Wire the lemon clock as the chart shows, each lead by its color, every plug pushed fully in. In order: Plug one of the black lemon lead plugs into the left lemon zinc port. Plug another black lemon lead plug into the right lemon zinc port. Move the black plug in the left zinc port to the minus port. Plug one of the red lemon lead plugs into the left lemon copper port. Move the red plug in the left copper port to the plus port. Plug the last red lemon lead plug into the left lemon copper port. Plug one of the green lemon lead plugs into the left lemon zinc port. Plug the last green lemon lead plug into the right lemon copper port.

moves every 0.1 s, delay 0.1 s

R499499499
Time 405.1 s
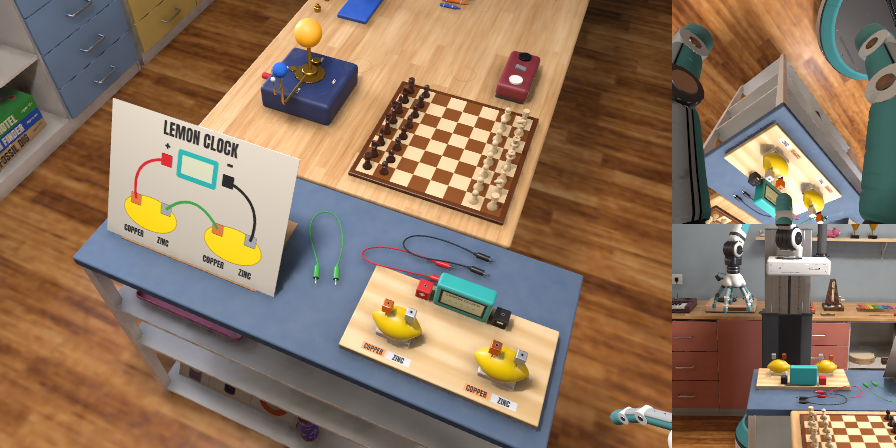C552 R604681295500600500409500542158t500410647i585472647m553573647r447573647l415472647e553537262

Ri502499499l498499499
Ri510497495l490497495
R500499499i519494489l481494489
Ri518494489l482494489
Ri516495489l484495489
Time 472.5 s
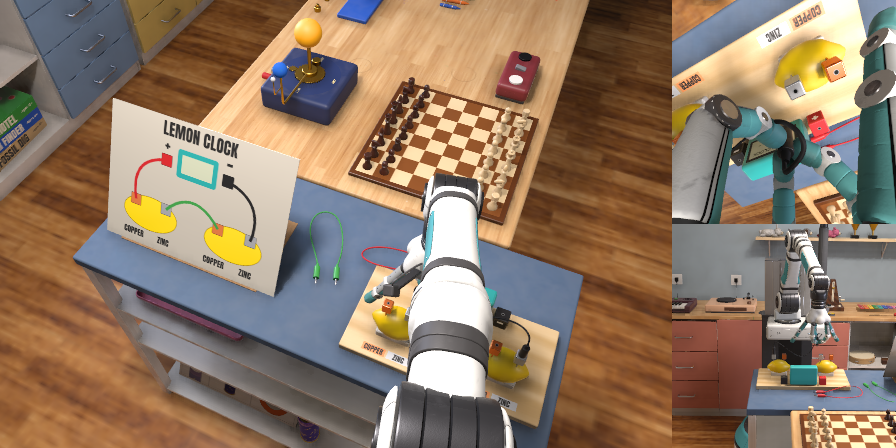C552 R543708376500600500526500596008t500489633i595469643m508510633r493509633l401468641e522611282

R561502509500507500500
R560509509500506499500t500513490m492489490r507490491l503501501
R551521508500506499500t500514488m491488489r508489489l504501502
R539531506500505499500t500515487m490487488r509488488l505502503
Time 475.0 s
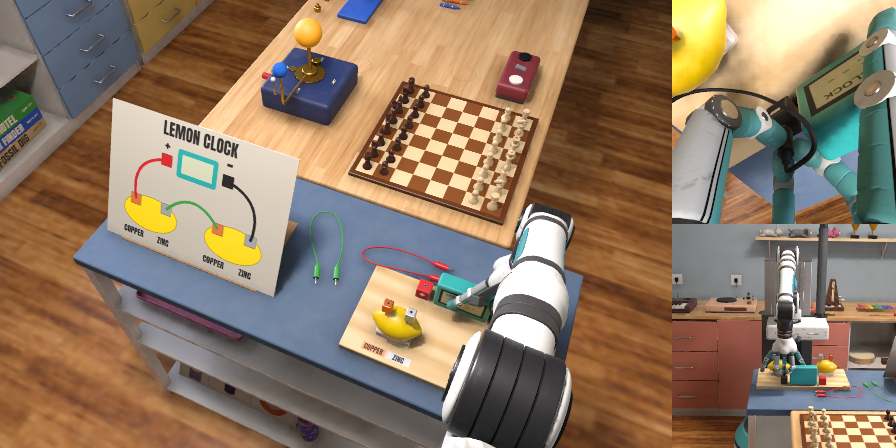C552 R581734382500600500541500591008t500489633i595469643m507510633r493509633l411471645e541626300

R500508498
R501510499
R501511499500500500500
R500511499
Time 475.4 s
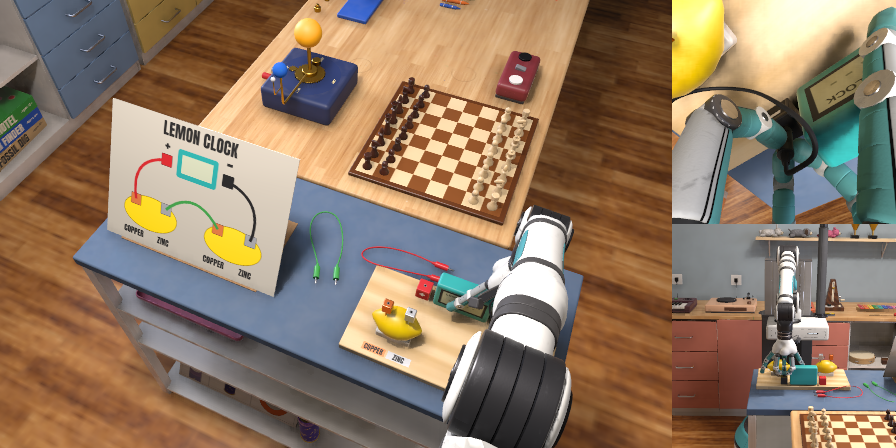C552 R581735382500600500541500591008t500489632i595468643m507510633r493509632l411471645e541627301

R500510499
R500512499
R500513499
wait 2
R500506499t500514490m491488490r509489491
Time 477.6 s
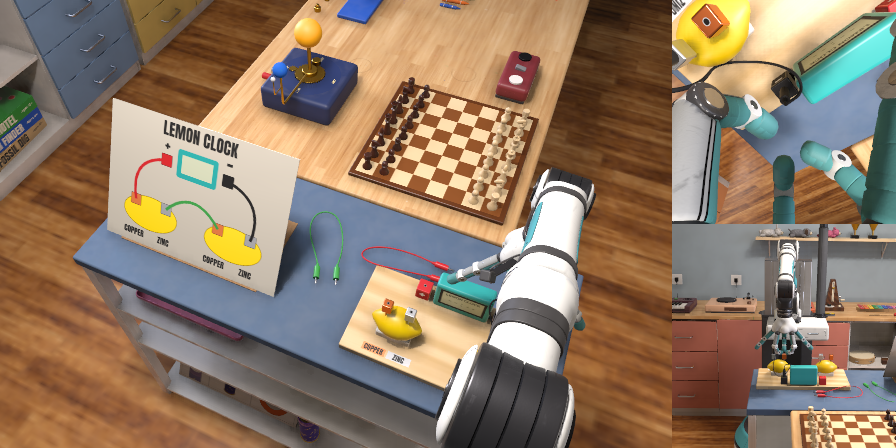C552 R581711382500600501541499591027t500478633i610464632m513517633r487517633l389464631e538620294

R500476498
R500487499i502499498
R500495499
hold
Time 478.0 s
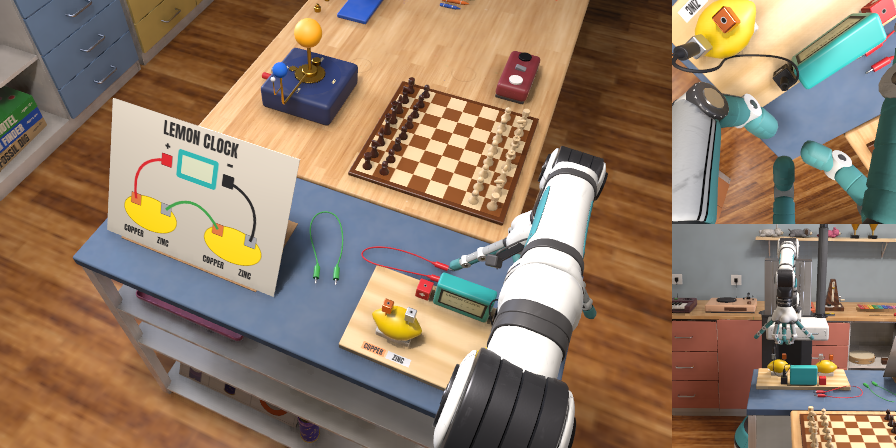C552 R581702382500600501541499591028t500478633i611464630m513518633r487518633l388463629e537619292

Ri501500499
B501501500
B505508500
B513521500
Ri502499498 B520533500
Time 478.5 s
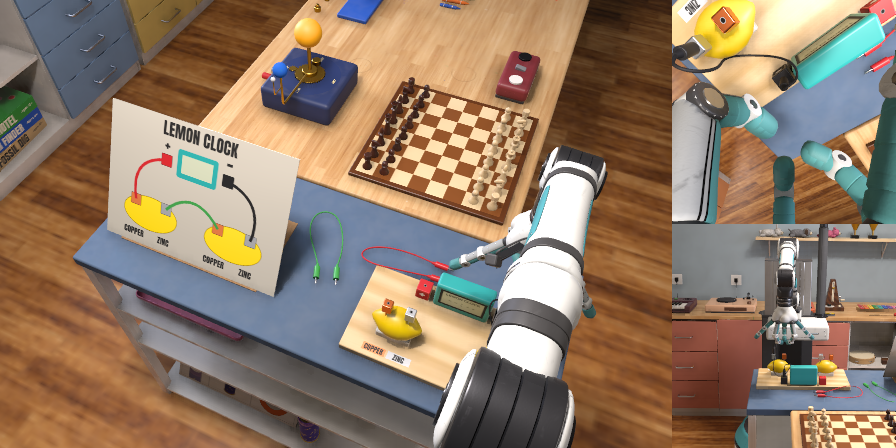C552 R581702384500600501541499591028t500478633i611464631m513518633r487518633l388463629e535619296

B524540499
B523538499
Ri501500499 B518529500
B509514500
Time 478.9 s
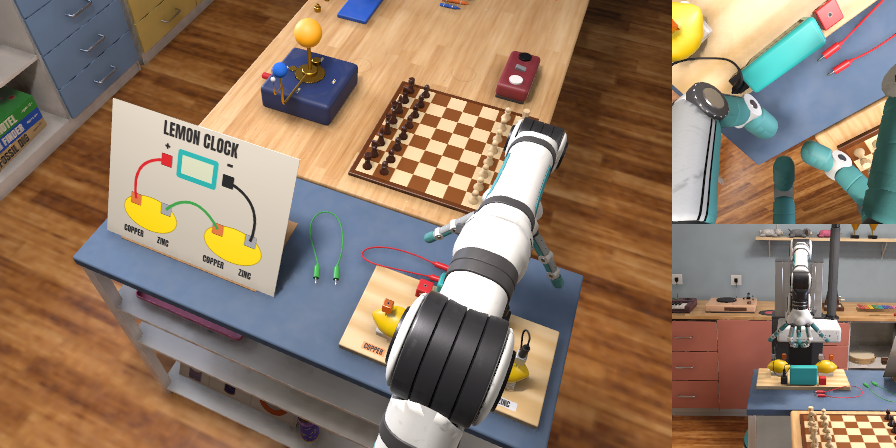C552 R571703399500600501541499591028t500478633i613463629m513518633r487518633l388463629e526619308

hold
hold
hold
hold
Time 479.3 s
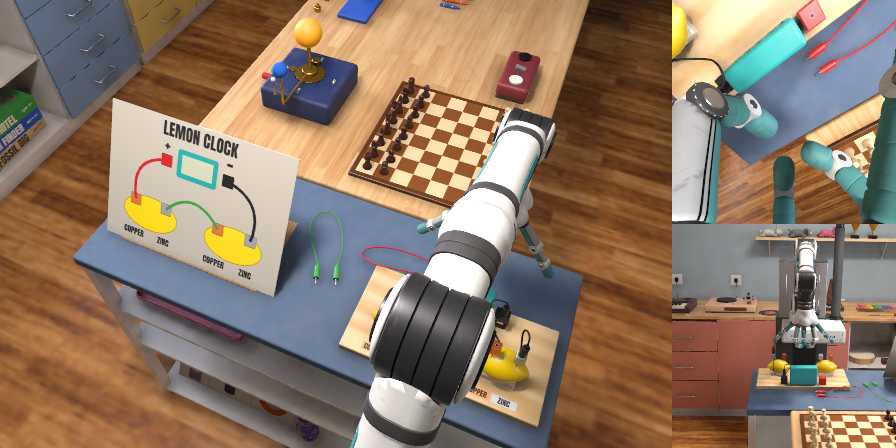C552 R569702401500600501541499591028t500478633i611464631m513518633r487518633l388463629e524619311

hold
Ri502499498
hold
hold
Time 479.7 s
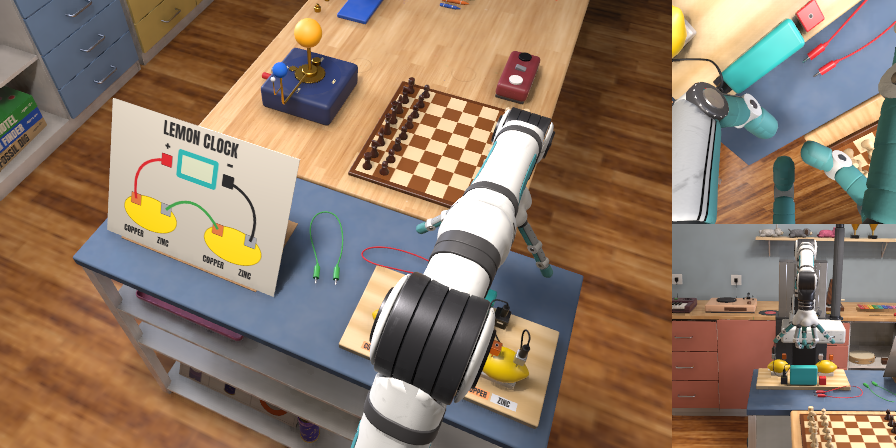C552 R569703402500600501541499591028t500478633i612464630m513518633r487518633l388463629e524619311

R497504503
R494509508498501501500
R490515513496502502500
R488520517496502502500
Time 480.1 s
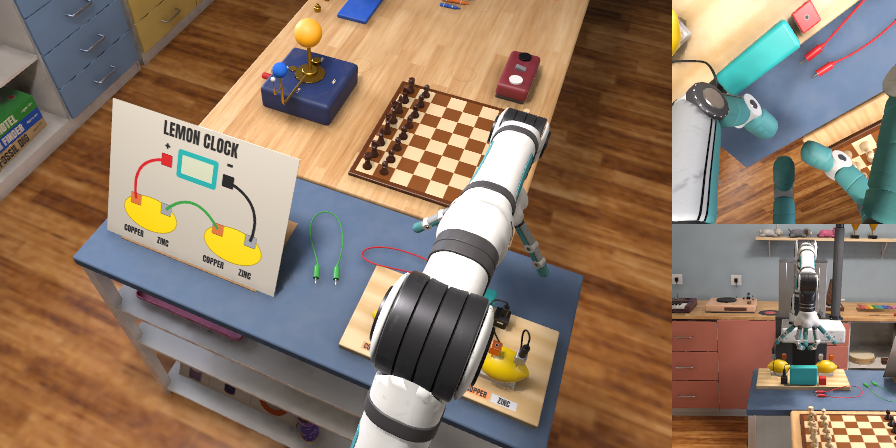C552 R567705404499600499542501591028t500478633i613463629m513518633r487518633l388463629e525622316

R485525519495502502500
R484528520494503503500
R487529516495502503500
R492527511497501502500
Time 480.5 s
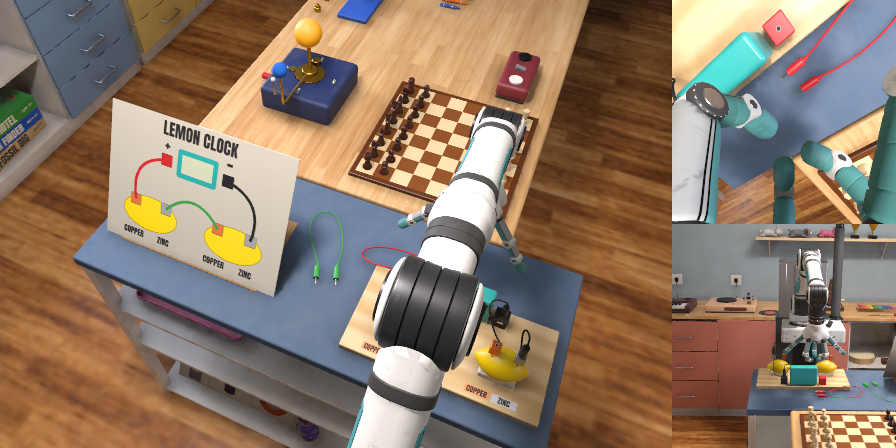C552 R561715412496600492545509589028t500478633i613463629m513518633r487518633l388463629e526630325

R497520504
R499514500
R500507498
hold
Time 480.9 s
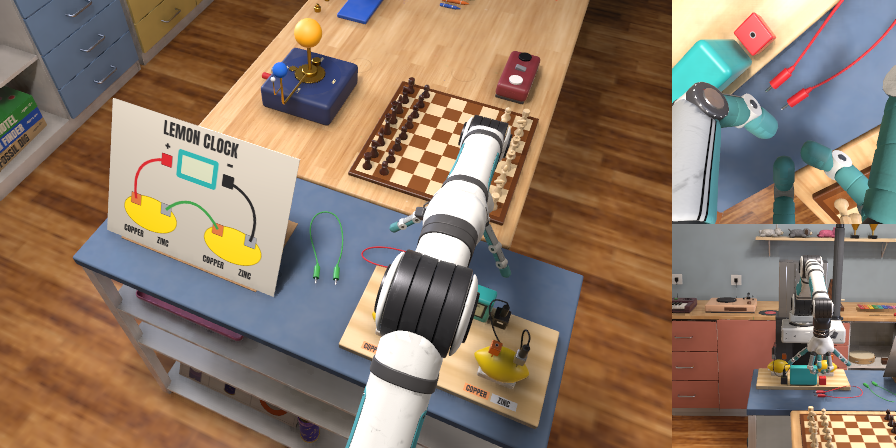C552 R559725415494599489545513588028t500478633i613463629m513518633r487518633l388463629e527636330

hold
R500493498500503500500
R500488498500505499500
R500491497501505499500
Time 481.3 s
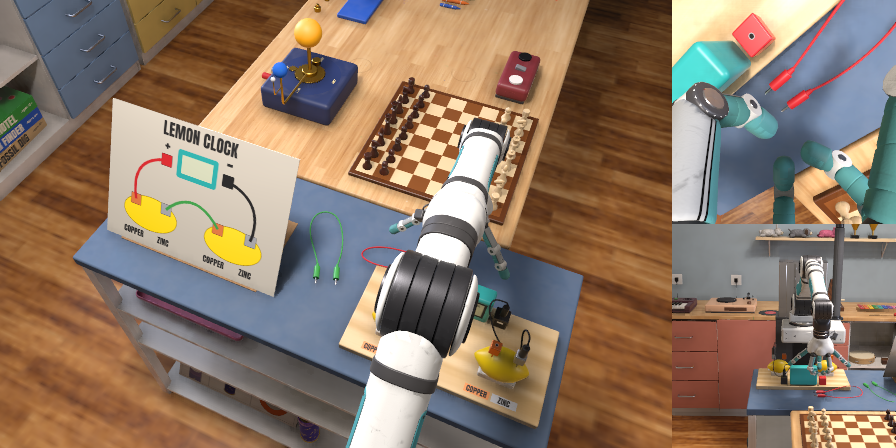C552 R559724415494599489548512587028t500478633i613463629m513518633r487518633l388463629e526635329

R500499496500504500500
R500505497
R500509499
R500506499
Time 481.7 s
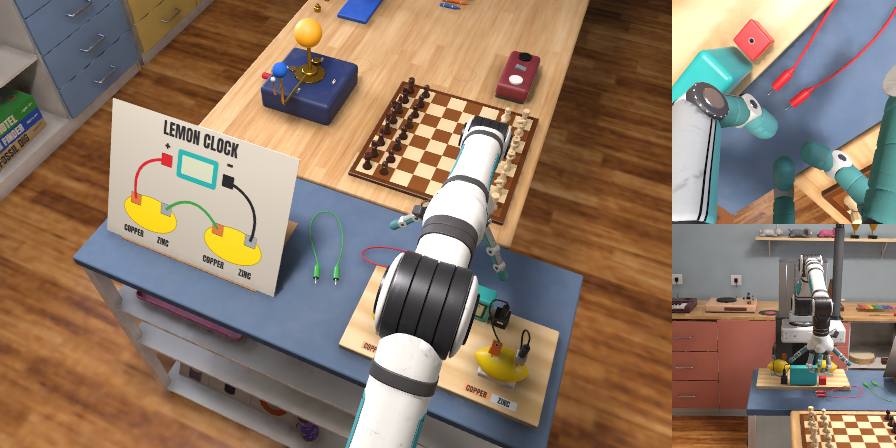C552 R559724414494599489552512585028t500478633i613463629m513518633r487518633l388463629e526635329

hold
R501499498
hold
hold
hold
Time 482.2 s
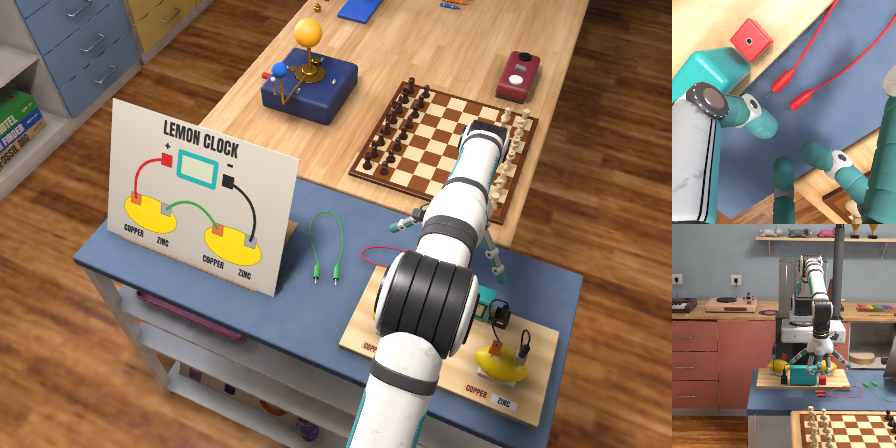C552 R559725414494599489552512585028t500478633i613463629m513518633r487518633l388463629e526635329

R500493499
R500488499
R500491498501499500500
R500498498
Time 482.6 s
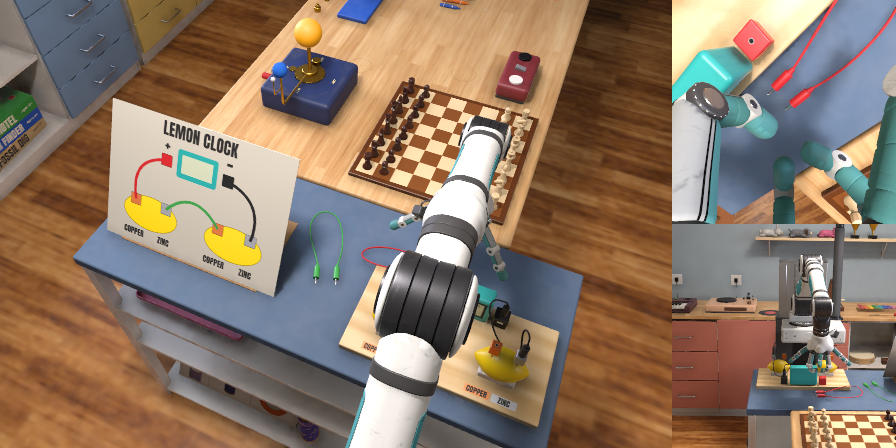C552 R559722414494599490551512585028t500478633i613463629m513518633r487518633l388463629e526634328

R500505499
R500508499
R500506499
hold
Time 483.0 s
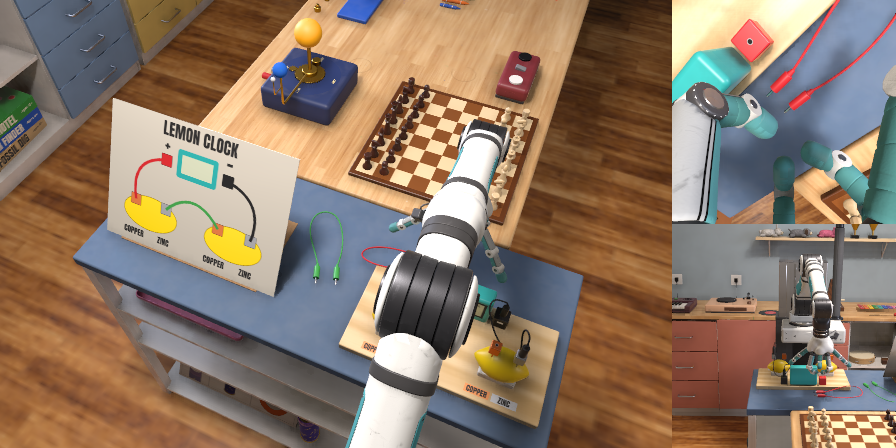C552 R558725414494599490551512585028t500478633i613463629m513518633r487518633l388463629e526634329

hold
hold
R501493498
R501488498
R501491498500499501500
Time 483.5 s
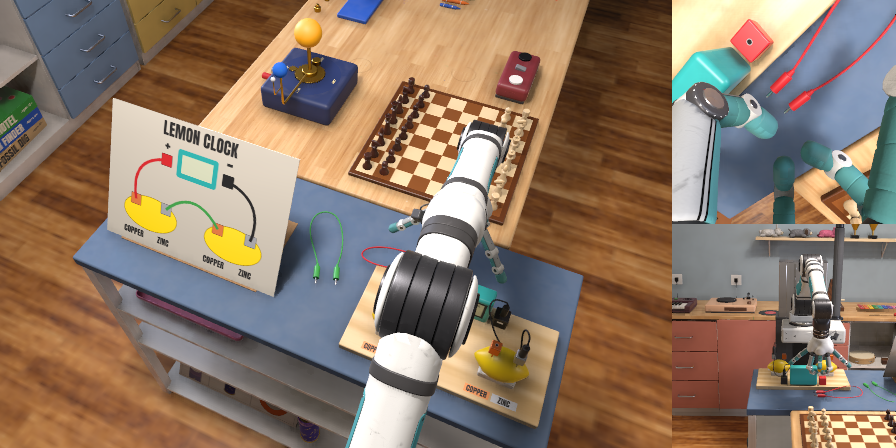C552 R558724414494599490551512585028t500478633i613463629m513518633r487518633l388463629e526634328

R501499499
R501506499
R501508499
R500506499
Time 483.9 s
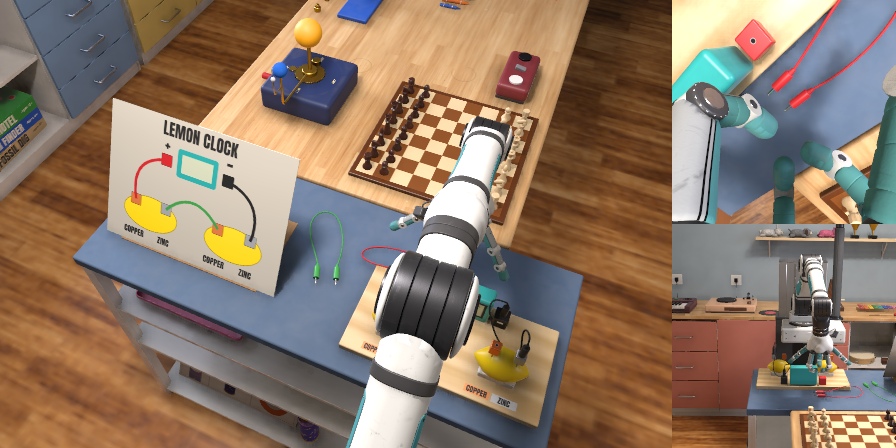C552 R559724414493599490550512586028t500478633i613463629m513518633r487518633l388463629e526634329

hold
R500499498
hold
R501498499
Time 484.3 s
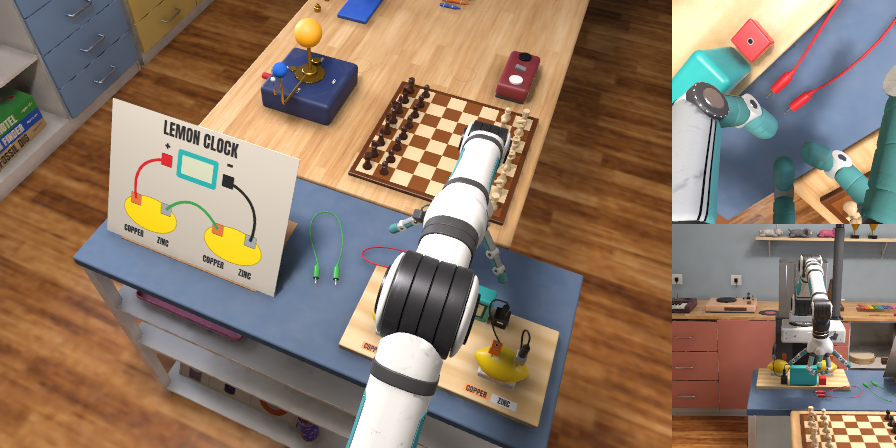C552 R559725414493599490550512586028t500478633i613463629m513518633r487518633l388463629e526634329

R501493499
R500489499
R500491498500501499500
R500498498
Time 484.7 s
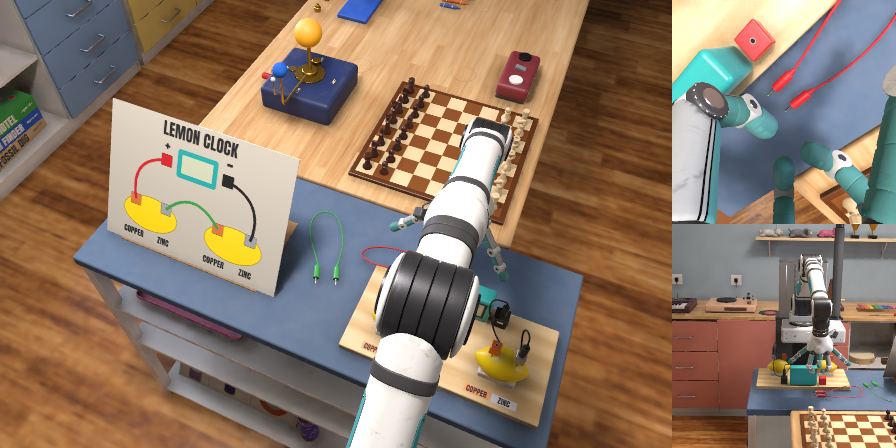C552 R559723414493599490550512586028t500478633i613463629m513518633r487518633l388463629e526634328

R500505499
R501509499
R501506499
hold
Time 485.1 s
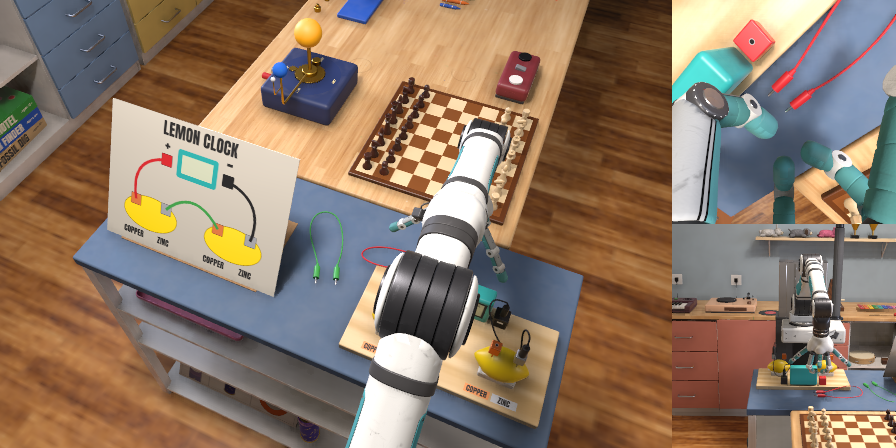C552 R559725414494599489551512585028t500478633i613463629m513518633r487518633l388463629e526634329

hold
R499505500500499500500t500502500m499498500r501498500
R499513501500498500500t500502499m499499499r501499499
R498522503500496500500t500506497i498501502m497496497r503496497l503501503
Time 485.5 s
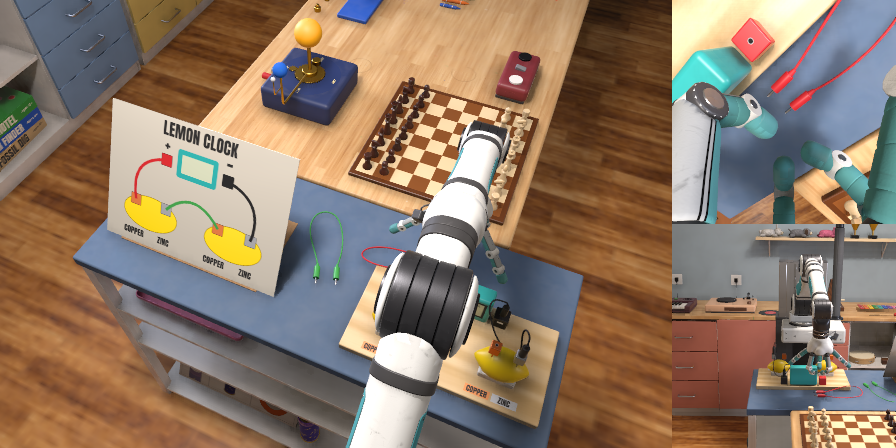C552 R559726414494599489550512586028t500478633i613463629m513517633r487518633l388463629e526635329

R498527504500495501500t500502500i499500500m498498500r502498500l499500500
R497531504500494501500t500503498i499501501m498497498r502497498l501501501
R497534504501494500500t500499501i501500499m500501501r500500501l499500499
R498531502501495500500t500499501m500500501l498499498
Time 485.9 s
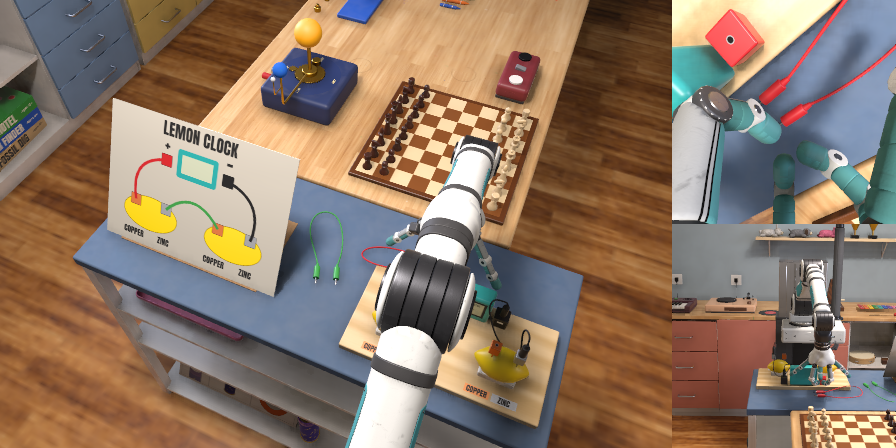C552 R557737416494599489544513589020t500482632i611464630m511514632r489515632l388464630e527640333

R500525500
R501517499m500500501l497499497
R500511499l499500499
R500505499
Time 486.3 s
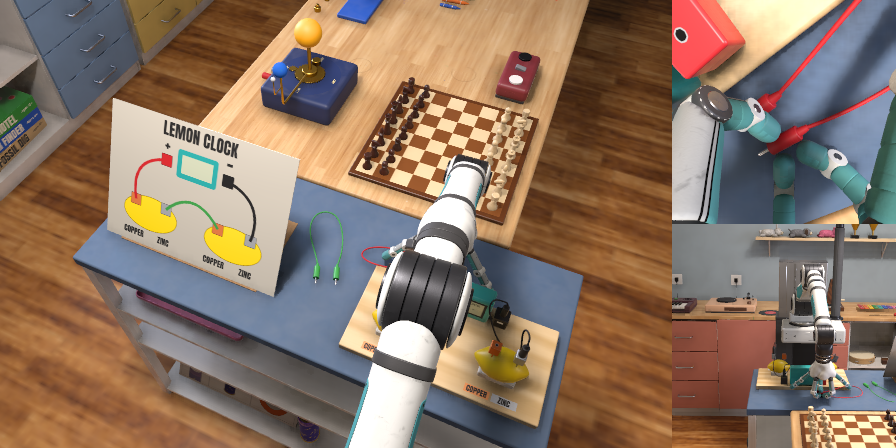C552 R557749417495599489540513591021t500482632i612464629m511515633r489515632l387463629e528645336

hold
hold
Rt500502502m498497500r502498501
Rt500503502m497496500r503496501
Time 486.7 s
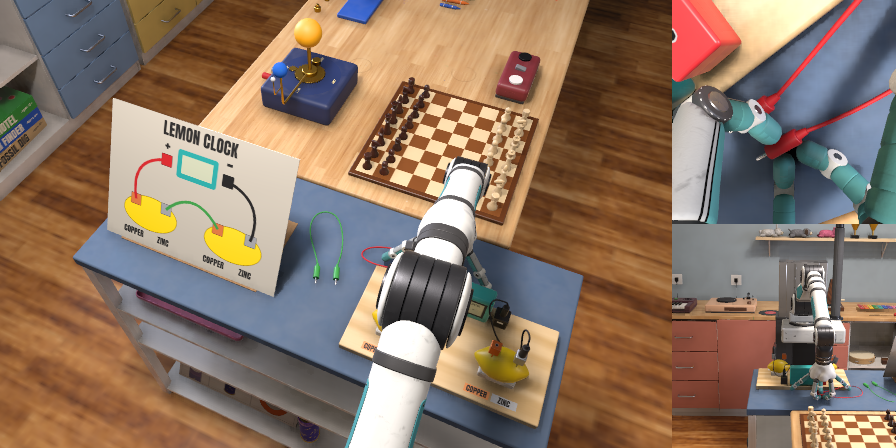C552 R557750417494599489540513591020t500483631i612464629m511515633r489515632l387463629e528645337

Rt500503502m497496500r503496500
Rt500503502m497495500r503495500
Rt500498501m500499499r503495499
Rt500502498i498500501m498496496r502496497l502501502
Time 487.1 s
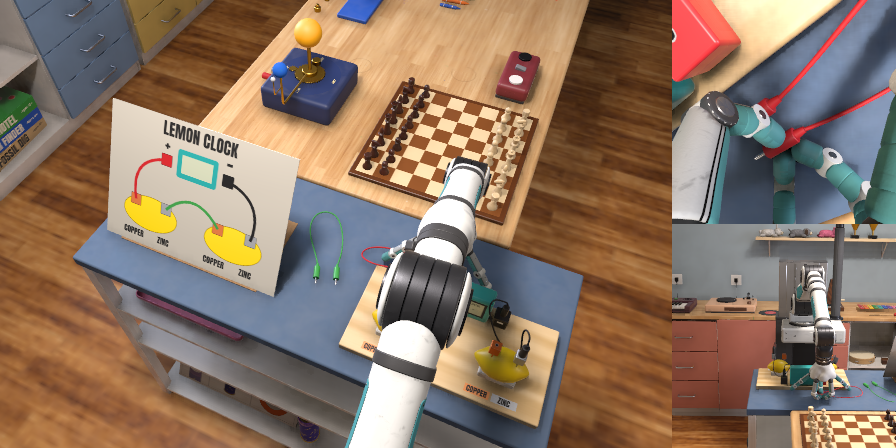C552 R557750417494599489540513591011t500487632i612464629m508511634r492512634l387463629e528645337

Rt500503497i496501504m497496496r502497496l504501504
Rt500506497i495502505m496495497r503496496l505502504
Ri495502504l504501504
Ri497501502m497494496r503494496l503501503
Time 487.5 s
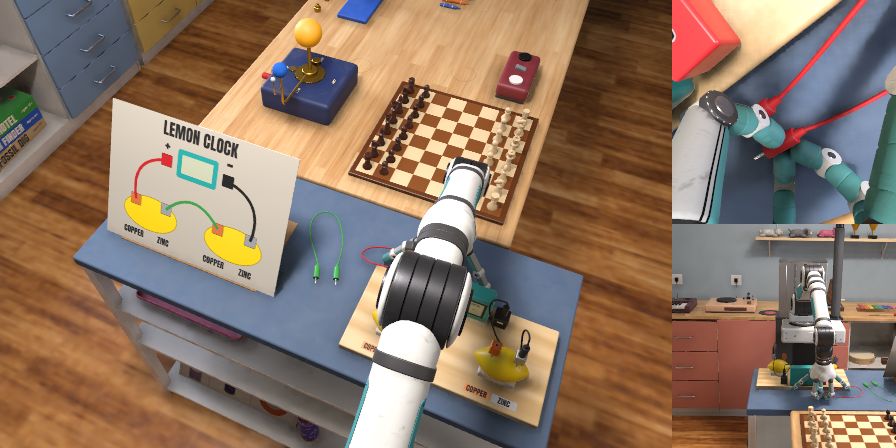C552 R557750417494599489540513591011t500487631i609465633m507511633r492511633l391465633e528645337

Rt500506497i498500501m497493495r504493495l505501504
R500497498t500506496i496501503l503501502
R500490498t500507496i495502504m497492494r504493494l501500501
R501478499
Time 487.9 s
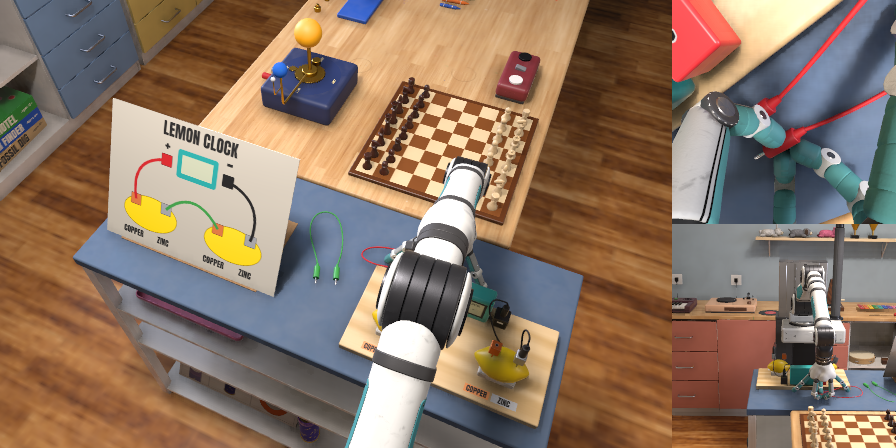C552 R557750417494599489540513591010t500487632i606466635m507511633r493511633l397466637e528645337

R501467499t500509494i496501503m496491493r504492493l497499498
R501458499
R500449499t500510493i497501502r504491493
R500443499503502500500t500510492m496490492l501500500
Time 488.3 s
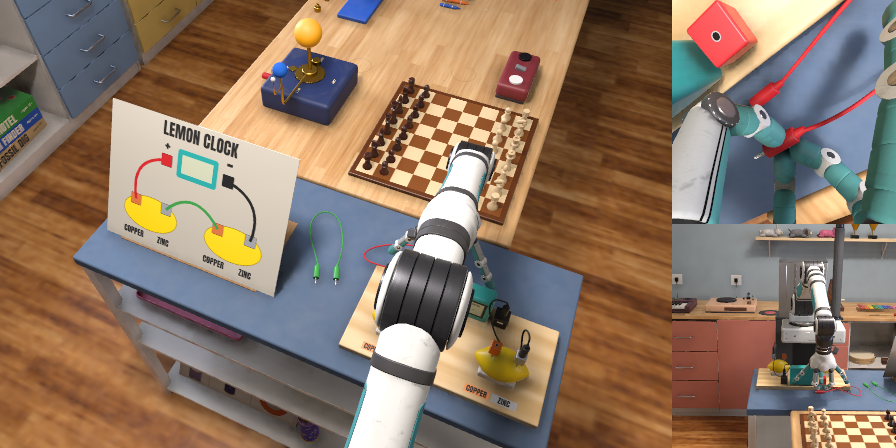C552 R557737417495599489540512591010t500487632i600467639m507511633r493511633l395466636e527640333

R500441499509506502500t500511491i498501501r505490492l501500501
R501444498517512504500i498501501m495489492l502501501
R501452498525518505500t500512490i497501502m495489491l504502503
R499460499529523505500i497501502m495488491r505489491
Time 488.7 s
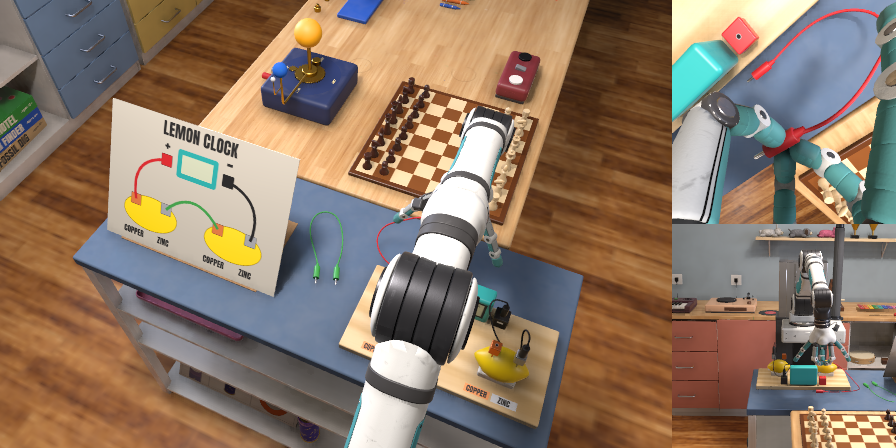C552 R557711417492599509552497586010t500487632i597469641m507511633r493511633l397466637e523623317

R498464499530525505500t500513489i497501502m495488490l505502503
R498467499530526506500
R497469499529527506500i498501501m495487489r506488490l504501502
R496470499528527505500t500514488l505501503
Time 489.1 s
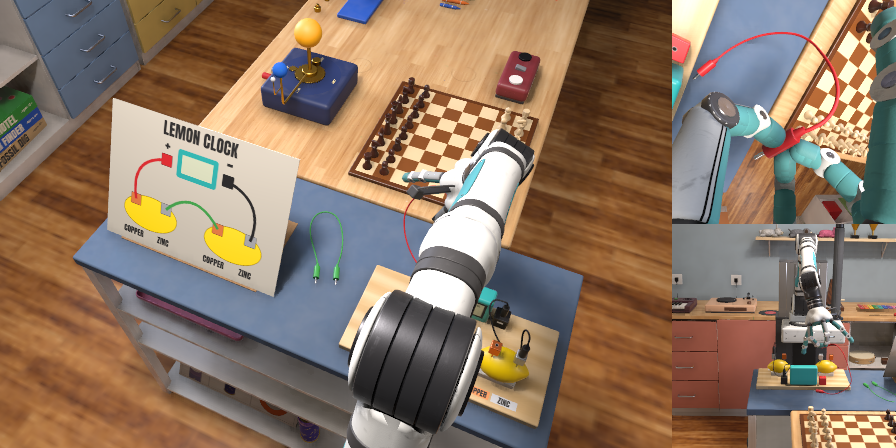C552 R556697419495588548576472558009t500488632i595469643m507511633r493511633l402469641e518612301

R494470499527528505500i498501501r506487489l505501503
R495475498522524504500i497501501m494486489l505502503
R497483498515515502500
R499489499510509501500i497501501l502501501
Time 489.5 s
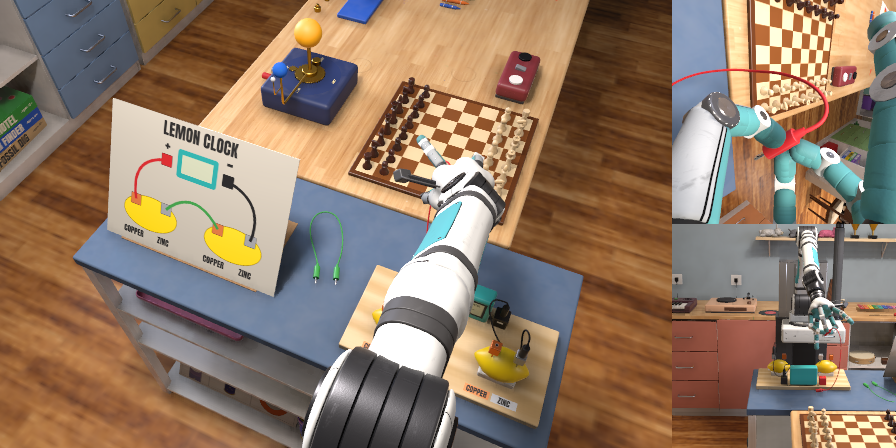C552 R554685419515564575593465512009t500488632i593470644m507510633r493511633l407470644e509605285

R499491499508508502500
R498490499507507502500
R498490498507507501500
R499491498507508501500m495486489l502500500
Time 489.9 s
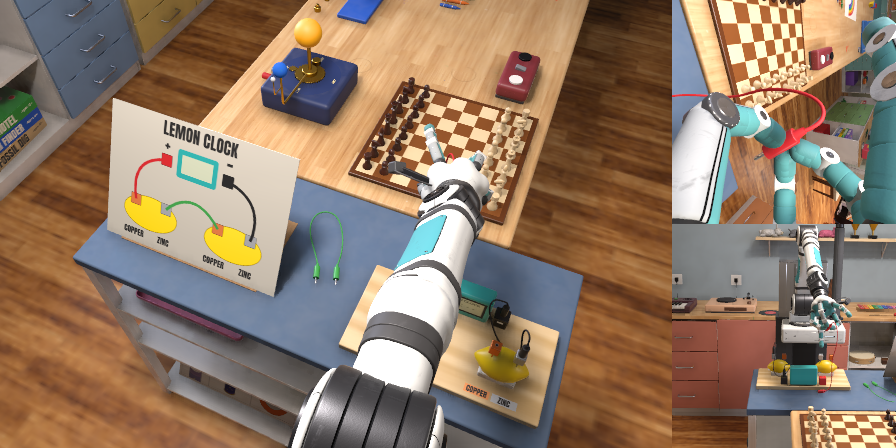C552 R554680420524554581594466495009t500488632i590471645m507510633r493511633l409471645e507604282

R498490498509509502500
R496483499515512503500
R493477499521515504500
R488472499526518506500
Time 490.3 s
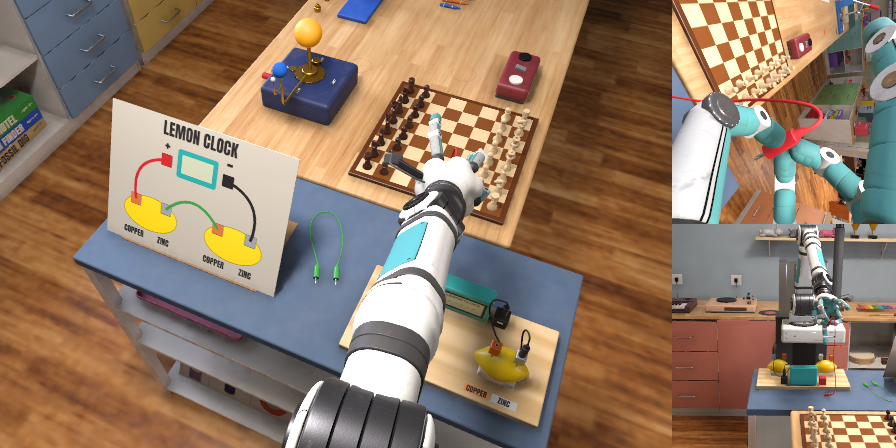C552 R553674420537540584592473473009t500488632i590471645m507510633r493511633l411471645e505604278

R483468499528522507500
R478469499527522506500
R475476499523518504500
R476484499517513503500t500515487m496486489r505487490
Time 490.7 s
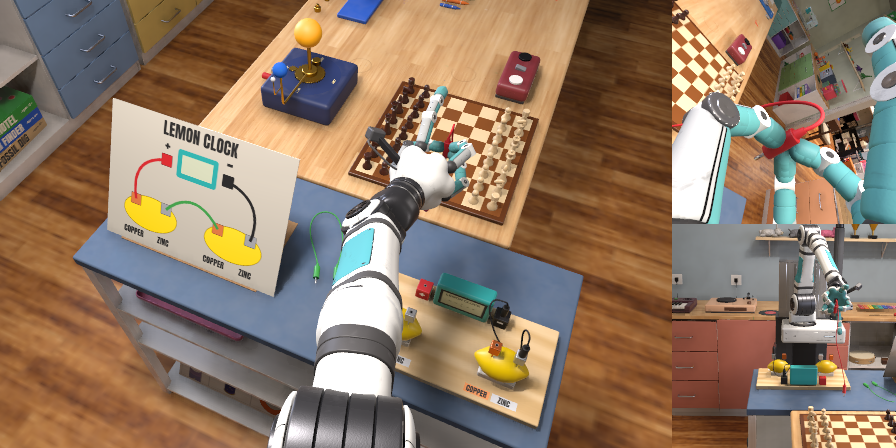C552 R547662420557514581582495443009t500488632i590471645m507510633r493511633l411471645e503604280

R479489499511509502500
R484492499508506502500
R489494499505504501500
R494497499503502500500
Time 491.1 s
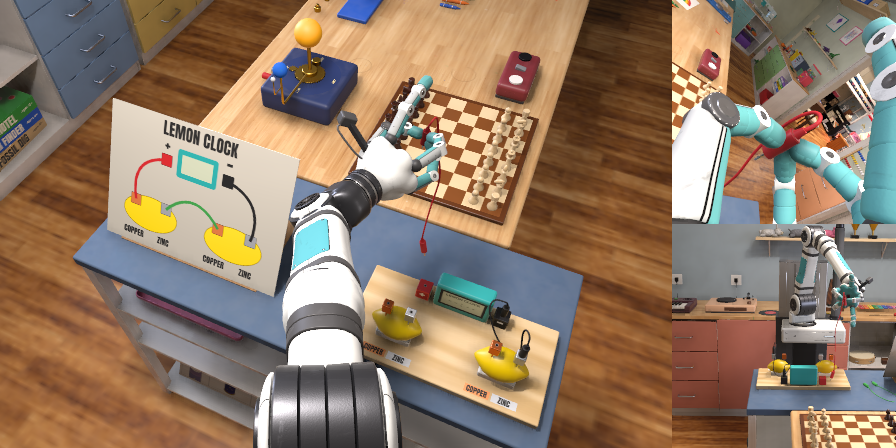C552 R538656420568502573573510432009t500488632i590471645m507510633r493511633l411471645e500605285

R497498499
hold
hold
hold
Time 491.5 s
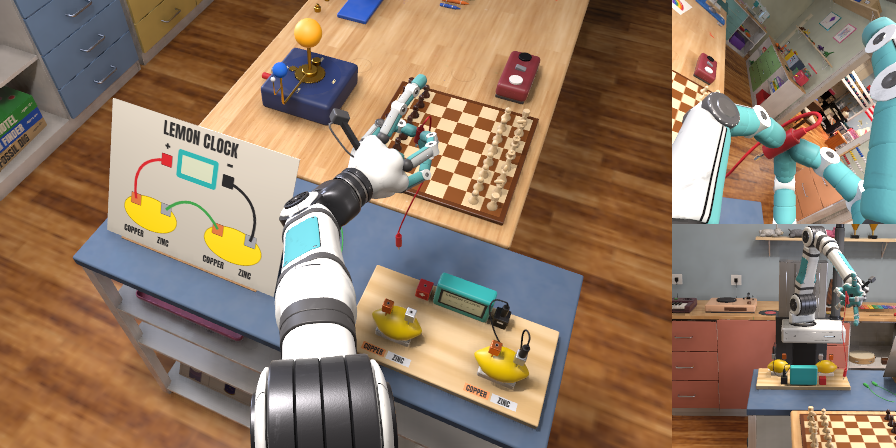C552 R536656420569500572572511431009t500488632i590471645m507510633r493511633l411471645e500605286

Rr504487490
hold
hold
hold
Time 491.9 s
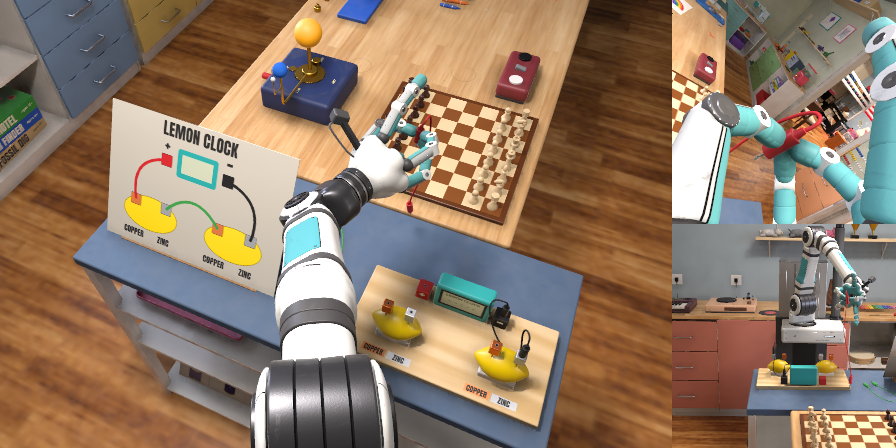C552 R536656420569500572572511431009t500488632i590471645m507510633r493511633l411471645e500605286

hold
hold
hold
hold
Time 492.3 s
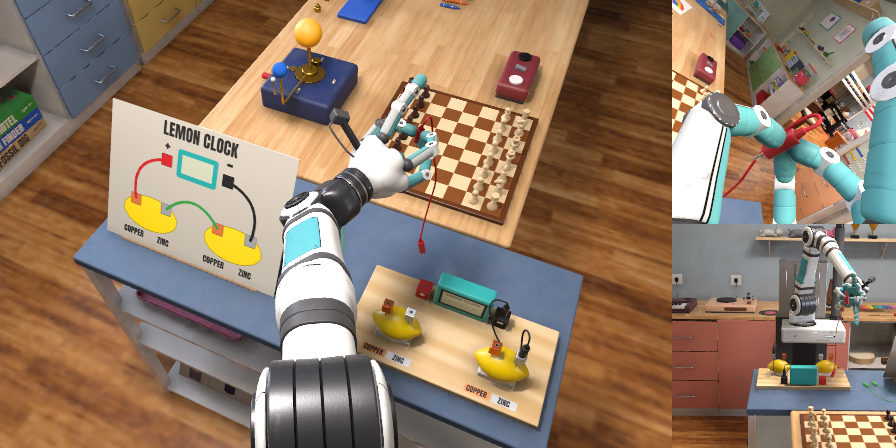C552 R536656420569500572572511431009t500488632i590471645m507510633r493511633l411471645e500605286

Rt500515486m497486489r503487490
hold
hold
hold
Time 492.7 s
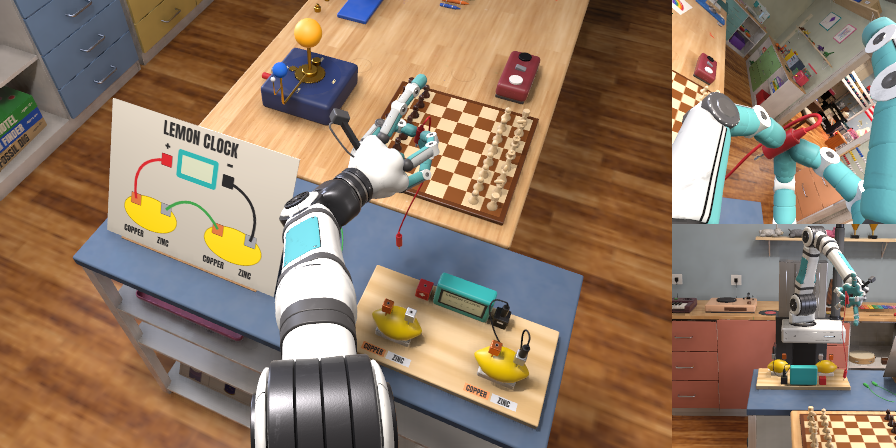C552 R536656420569500572572511431009t500488632i590471645m507510633r493511633l411471645e500605286

hold
hold
hold
Rm498485490r502487491
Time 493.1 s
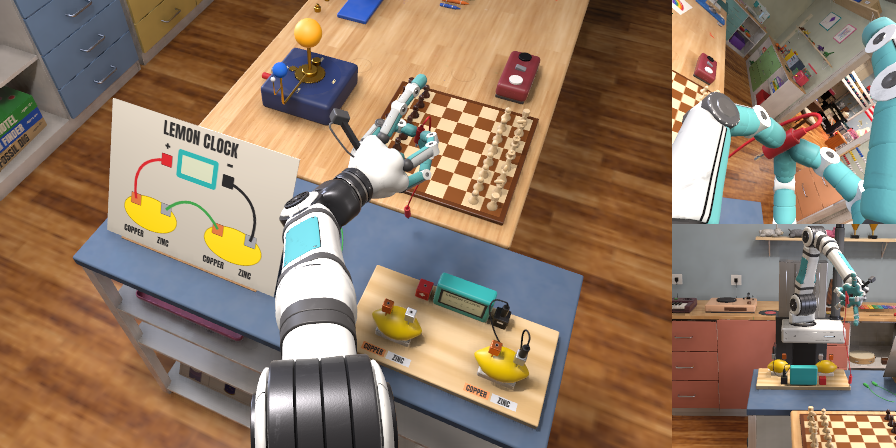C552 R536656420569500572572511431009t500488632i590471645m507510633r493511633l411471645e500605286

hold
hold
hold
hold
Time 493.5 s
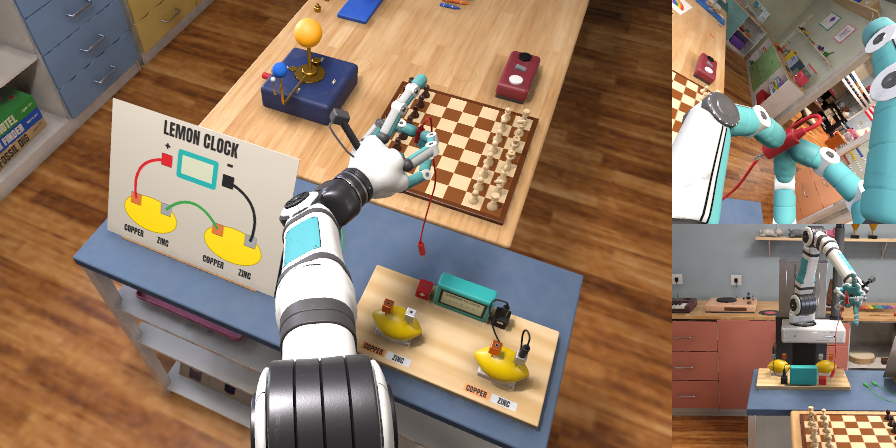C552 R536656420569500572572511431009t500488632i590471645m507510633r493511633l411471645e500605286

hold
hold
hold
hold
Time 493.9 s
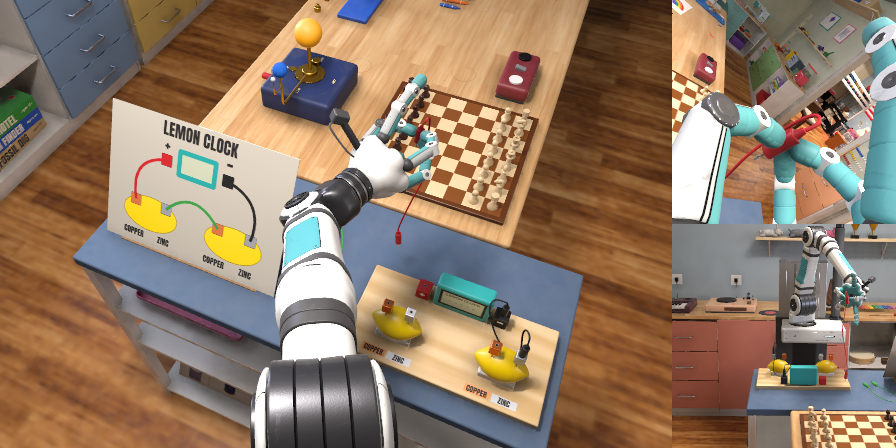C552 R536656420569500572572511431009t500488632i590471645m507510633r493511633l411471645e500605286

hold
hold
hold
Rt500515485m499485490r501487491
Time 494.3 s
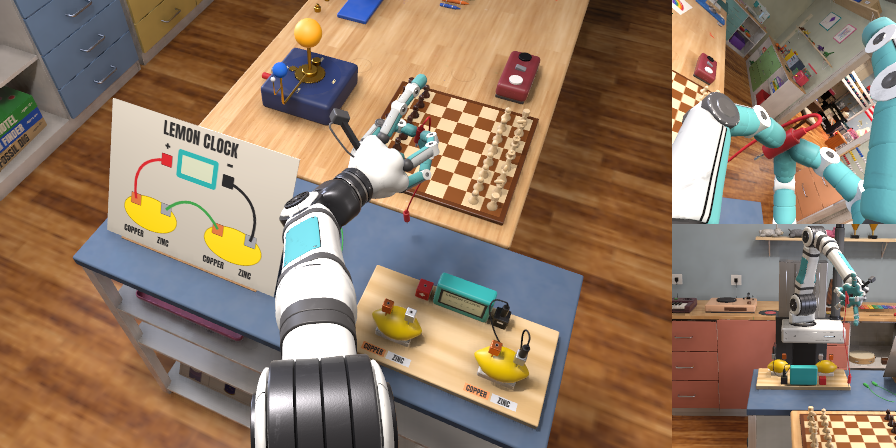C552 R536656420569500572572511431009t500488632i590471645m507510633r493511633l411471645e500605286

hold
B498501500
B491504500
B481510500
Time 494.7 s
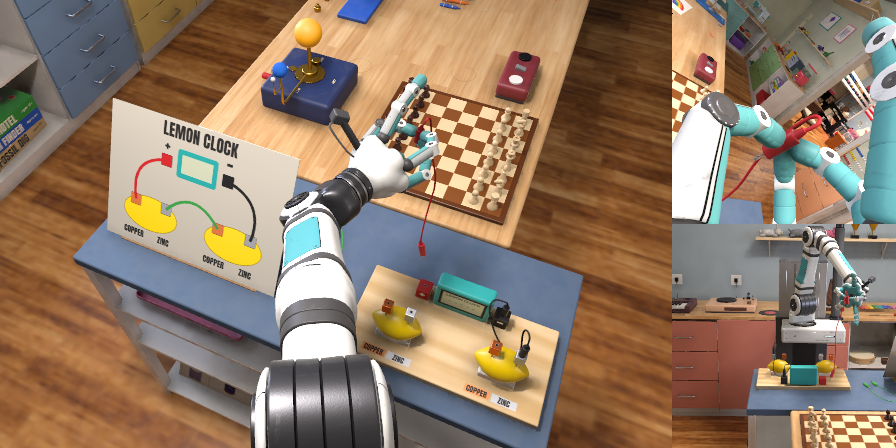C552 R536656420569500572572511431009t500488632i590471645m507510633r493510633l411471645e499605286

R499498497500500500500 B470516500
B460520500
Rr500487492 B453524500
B449526500
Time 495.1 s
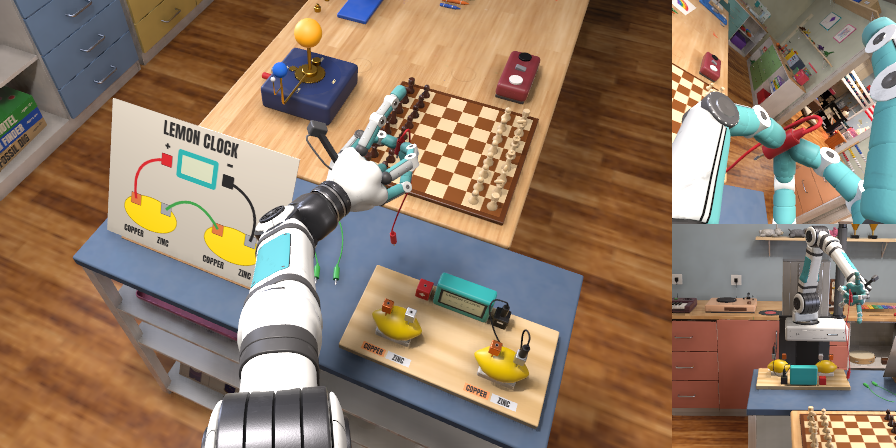C552 R523656409569500572572511431009t500488632i590471645m507510633r493510633l411471645e484605274

B446528500
R501499499 B445528500
B447527500
B452525500
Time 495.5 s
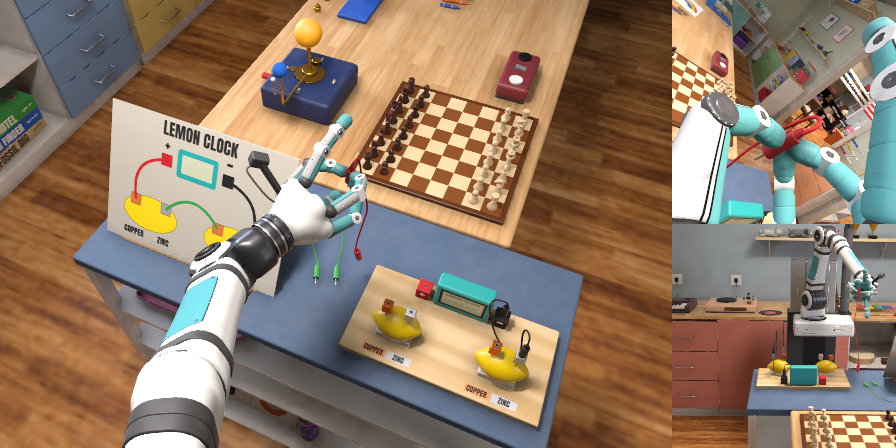C552 R502656393569500572572511431009t500488632i590471645m507510633r493510633l411471645e464605258

B458522500
B466517500
R502500500 B475512500
B486507500
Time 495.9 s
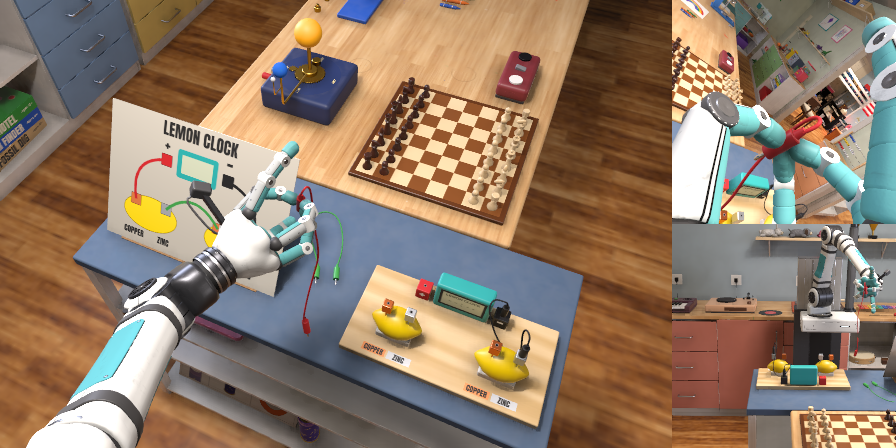C552 R487655381569500572572511431009t500488632i590471645m507510633r493510633l411471645e451605247

hold
hold
hold
Rt500516485m500485491r500487493
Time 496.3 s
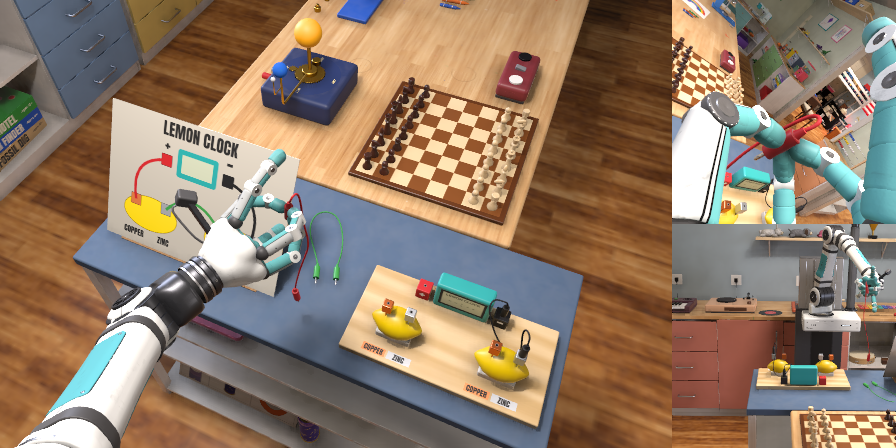C552 R486656380569500572572511431009t500488632i590471645m507510633r493510633l411471645e450605247

hold
hold
hold
hold
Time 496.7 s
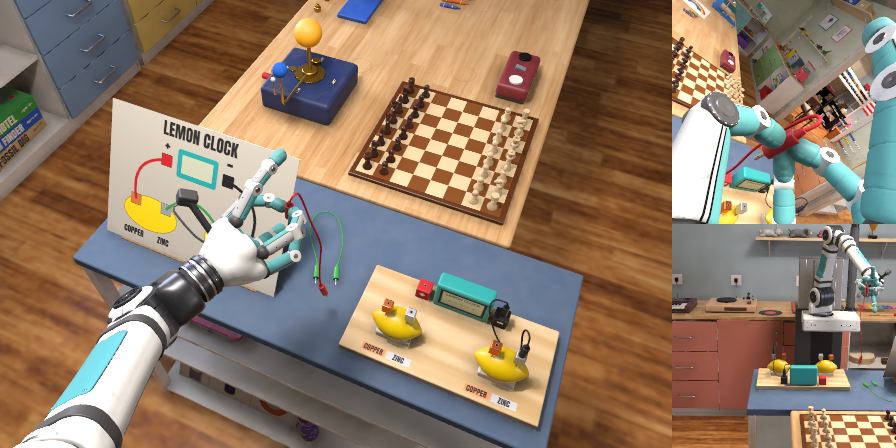C552 R486656380569500572572511431009t500488632i590471645m507510633r493510633l411471645e450605247

R498499499
R496500500
R493500501
R490500501
